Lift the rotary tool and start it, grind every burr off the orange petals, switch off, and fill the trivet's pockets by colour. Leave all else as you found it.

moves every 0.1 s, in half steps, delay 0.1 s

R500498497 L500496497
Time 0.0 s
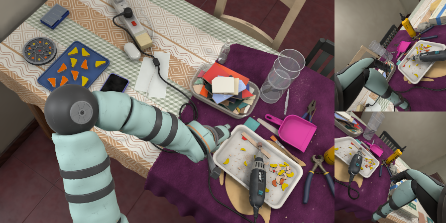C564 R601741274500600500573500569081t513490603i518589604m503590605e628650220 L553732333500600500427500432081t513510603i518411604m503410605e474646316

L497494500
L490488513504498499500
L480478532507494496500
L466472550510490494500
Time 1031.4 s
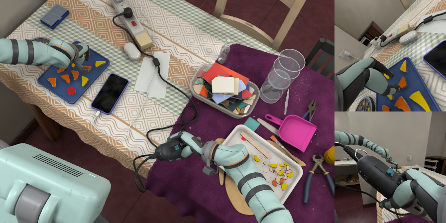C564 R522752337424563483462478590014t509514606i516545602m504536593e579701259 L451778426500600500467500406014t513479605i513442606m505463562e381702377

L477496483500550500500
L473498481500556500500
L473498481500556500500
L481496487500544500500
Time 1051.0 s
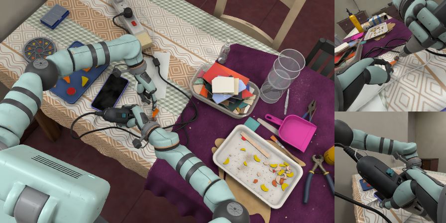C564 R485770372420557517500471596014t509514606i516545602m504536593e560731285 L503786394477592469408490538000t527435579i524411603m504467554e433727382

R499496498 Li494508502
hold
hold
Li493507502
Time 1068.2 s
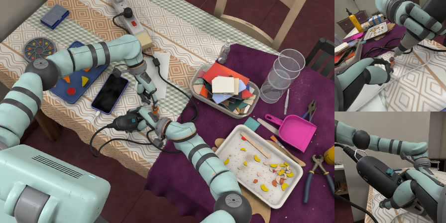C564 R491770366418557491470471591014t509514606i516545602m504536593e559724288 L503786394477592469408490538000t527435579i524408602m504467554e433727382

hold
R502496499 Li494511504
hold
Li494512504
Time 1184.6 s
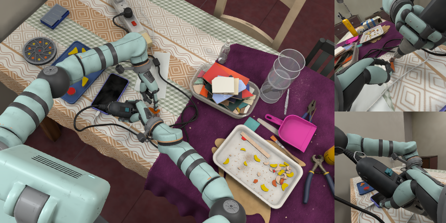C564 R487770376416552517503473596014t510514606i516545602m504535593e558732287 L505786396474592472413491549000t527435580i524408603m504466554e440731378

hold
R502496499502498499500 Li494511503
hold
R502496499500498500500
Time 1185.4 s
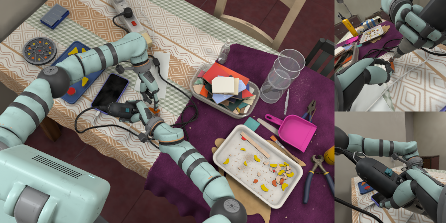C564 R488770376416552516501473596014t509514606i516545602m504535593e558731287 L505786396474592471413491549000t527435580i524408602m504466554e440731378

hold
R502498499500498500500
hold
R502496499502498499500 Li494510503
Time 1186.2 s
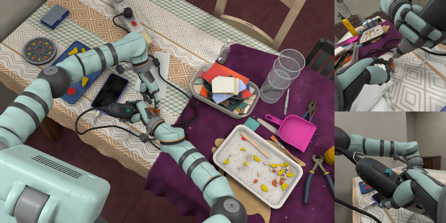C564 R488770376416552514500473596014t509514606i516545602m504535593e558731287 L505786395474592472413491549000t527435580i524408601m504466554e441731378

R500496497500498500500
Li494511504
R502496499499498498500 Li494512504
hold
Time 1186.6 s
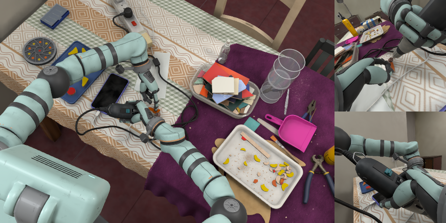C564 R488770375416552514499473596014t509514606i516545602m504535593e558731287 L505786396474592472413491549000t527435580i524407602m504466554e440731378

R502496499500498500500
Li494510503
R502496499500498500500
hold
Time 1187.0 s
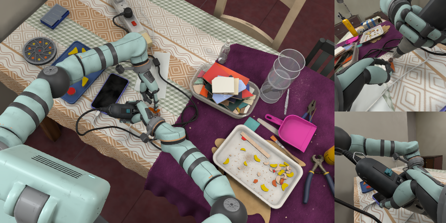C564 R488770375416552513498473596014t509514606i516545602m504535593e558730287 L505786396474592471413491549000t527435580i524408602m504466554e440731378

R502496499500498500500
Li494510502
R502496499502498499500
hold
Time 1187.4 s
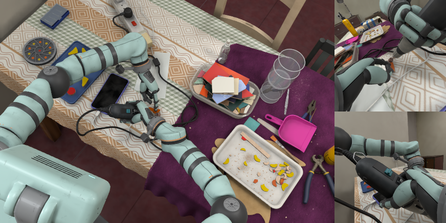C564 R488770375416552512497473596014t509514606i516545602m504535593e558730287 L505786396474592472413491549000t527435580i524408602m504466554e440731378

R502498499500498500500 Li494511503
Li494511503
hold
hold
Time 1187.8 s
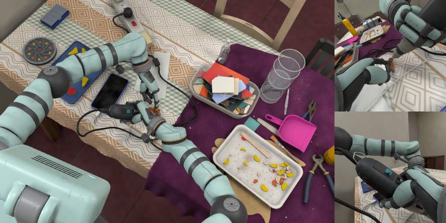C564 R488770375416552512496473596014t509514606i516545602m504535593e558730287 L505786395474592472413491549000t527435580i524408602m504466554e440731378

hold
R502496499500498500500
hold
R502496499500498500500
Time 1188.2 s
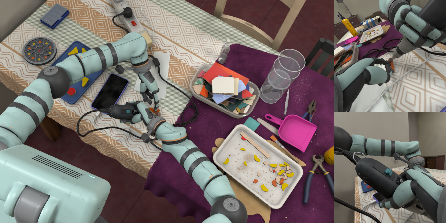C564 R488770375415552511496473596014t509514606i516545602m504535593e558730287 L505786395474592472413491549000t527435580i524408602m504466554e441731378

R502496499500496500500
Li494512503
hold
hold
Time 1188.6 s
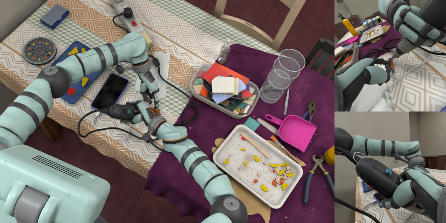C564 R488770375415552510495473596014t509514606i516545602m504535593e558729288 L505786395474592472413491549000t527435580i524408602m504466554e441731378

Li494512504
R502496499
R502496499500498500500
Li494511503
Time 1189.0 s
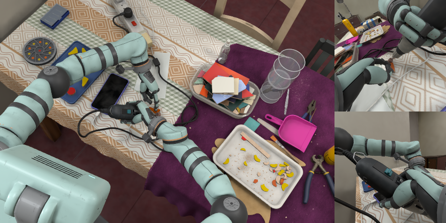C564 R489770375415552510495473596014t509514606i516545602m504535593e558729288 L505786396474592472413491548000t527435580i524408602m504466554e440731378

R500498497
R500498497500498497500
R502496499
R502496499500498500500
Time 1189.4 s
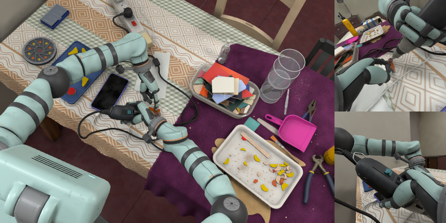C564 R489770374415552509494473596014t509514606i516545602m504535593e558729288 L505786396474592471413491548000t527435580i524408602m504466554e440731378

hold
hold
R502496499500498500500
hold
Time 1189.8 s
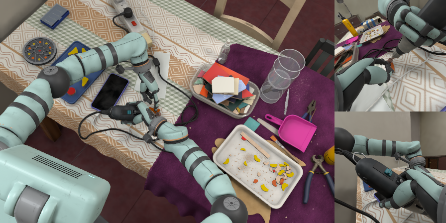C564 R489770374415552509493473596014t509514606i516545602m504535593e558729288 L505786396474592471413491549000t527435580i524408602m504466554e440731378

hold
hold
hold
hold
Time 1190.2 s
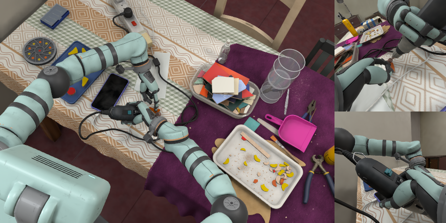C564 R489770374415552508493473596014t509514606i516545602m504535593e558729288 L505786396474592471413491549000t527435580i524408602m504466554e440731378

R502496499500498500500
hold
hold
hold
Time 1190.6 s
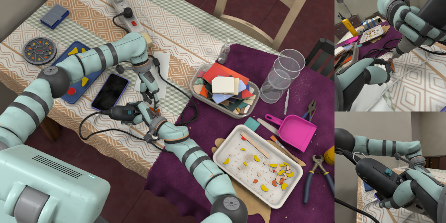C564 R489770374415552508492473596014t509514606i516545602m504535593e558729288 L505786396474592471413491548000t527435580i524408602m504466554e440731378

hold
hold
hold
hold
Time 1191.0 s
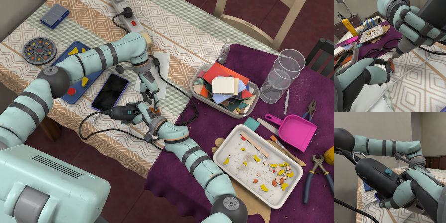C564 R489770374415552508492473596014t509514606i516545602m504535593e558729288 L505786396474592471413491548000t527435580i524408602m504466554e440731378

Li494512502
hold
hold
R501496502 Li494513503
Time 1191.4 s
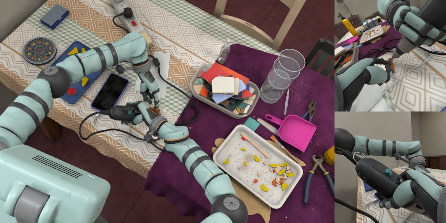C564 R489770374415552508492473596014t509514606i516545602m504535593e558729288 L505786395474592472413491549000t527435580i524408601m504466554e441731378

hold
Li494512503
hold
hold
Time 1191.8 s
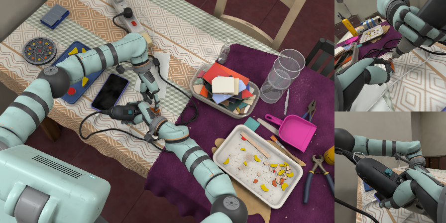C564 R489770374415552508492473596014t509514606i516545602m504535593e558729288 L505786395474592472413491549000t527435580i524408601m504466554e441731378

Li494512504
hold
Li494513504
Li494512504
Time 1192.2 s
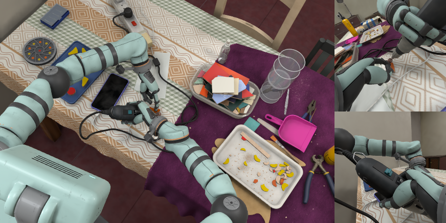C564 R489770374415552508492473596014t509514606i516545602m504535593e558729288 L505786395474592472413491548000t527435580i524408602m504466554e441731378

hold
hold
R502498499500498500500
R503498500
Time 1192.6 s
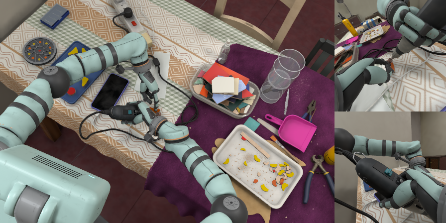C564 R489770374415552508492473596014t509514606i516545602m504535593e558729288 L505786396474592472413491548000t527435580i524408602m504466554e440731378

hold
hold
hold
hold
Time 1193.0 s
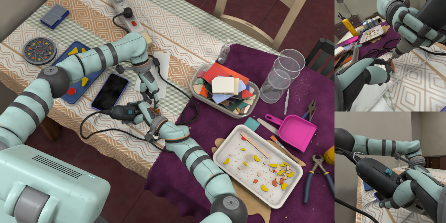C564 R489770374415552507492473596014t509514606i516545602m504535593e558729288 L505786396474592471413491548000t527435580i524408602m504466554e440731378

hold
hold
hold
hold
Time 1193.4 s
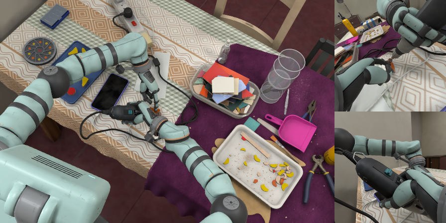C564 R489770374415552507492473596014t509514606i516545602m504535593e558729288 L505786396474592471413491548000t527435580i524408602m504466554e440731378

hold
Li494511503
hold
hold
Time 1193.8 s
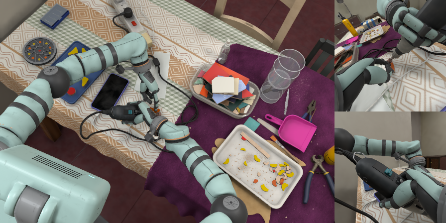C564 R489770374415552507492473596014t509514606i516545602m504535593e558729288 L505786396474592471413491548000t527435580i524408602m504466554e440731378

hold
hold
hold
Li493511502
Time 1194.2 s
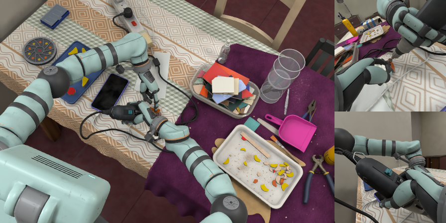C564 R489770374415552507492473596014t509514606i516545602m504535593e558729288 L505786396474592471413491548000t527435580i524408602m504466554e440731378

hold
hold
R501496502499498498500 Li494512503
Li494513503
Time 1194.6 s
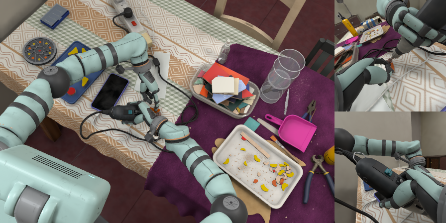C564 R489770374415552507492473596014t509514606i516545602m504535593e558728288 L505786395474592472413491549000t527435580i524408601m504466554e441731378

R500496500502498499500
hold
R502498499500498500500
hold
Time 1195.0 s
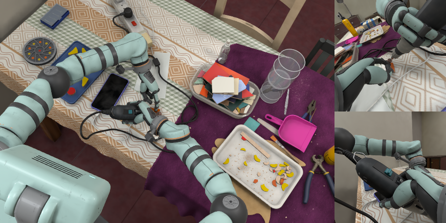C564 R489770374415553507491473596014t509514606i516545602m504535593e558728288 L505786395474592472413491549000t527435580i524408601m504466554e441731378

Li494513504
hold
hold
R502496499500498500500 Li494512504
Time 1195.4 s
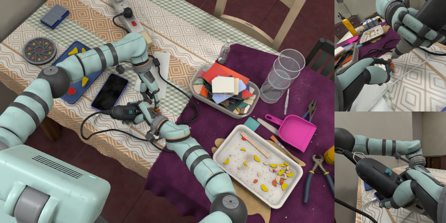C564 R490770374415552506490473596014t509514606i516545602m504535593e558728289 L505786395474592472413491549000t527435580i524408602m504466554e441731378

hold
hold
hold
R502496499500498500500 Li494511503
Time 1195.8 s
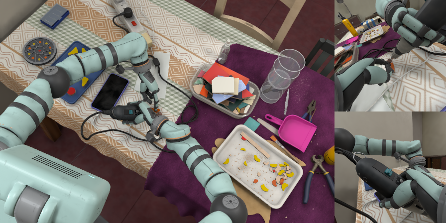C564 R490770374415552506490473596014t509514606i516545602m504535593e558728289 L505786396474592472413491548000t527435580i524408602m504466554e440731378

hold
hold
hold
R500496500500498500500
